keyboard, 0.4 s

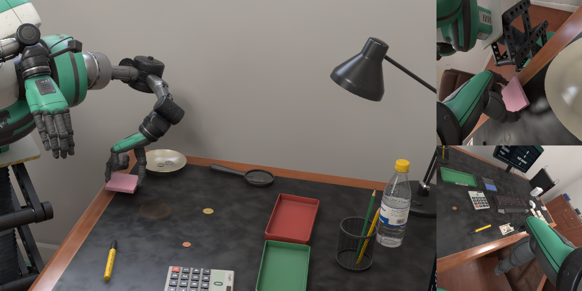R -314 712 1386, 0 100 0, 55 0 -84, 96, tips 15 -12 123, 21 106 124, 4 106 125, -13 107 122, -28 104 102. L -205 958 1649, -6 93 -35, 98 0 -18, 46, tips 15 -7 124, 15 -92 125, 6 -44 65, -10 -41 58, -21 -40 53. Camera 986, 2 46 89, 100 -4 0

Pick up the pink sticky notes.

L> d50 r15 s11 k1 q24 l1 x15 middle 0 -1 -2 little 0 0 -1
